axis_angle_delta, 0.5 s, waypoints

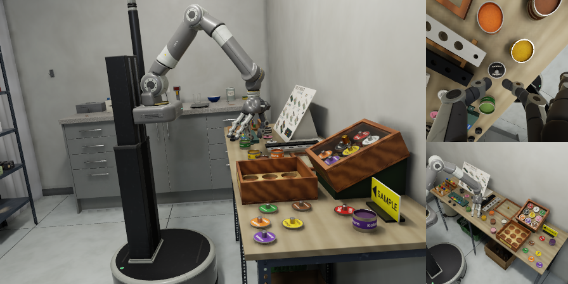R 557 -154 96, -1 0 -100, -81 -59 1, 21, tips 0 -23 176, 30 124 157, 0 21 178, -30 124 157. Base. Camera 558 -1714 439, -12 97 -23, 99 11 -8

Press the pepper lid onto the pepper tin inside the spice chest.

position: 0.0 0.1 -0.5; rotation: -0.18 -0.94 -0.28 0.4; gripper: 2.1; thumb: 0.0 0.0 0.0; index: 0.0 0.0 0.0; middle: 0.0 0.0 0.0; ring: 0.0 0.0 0.0
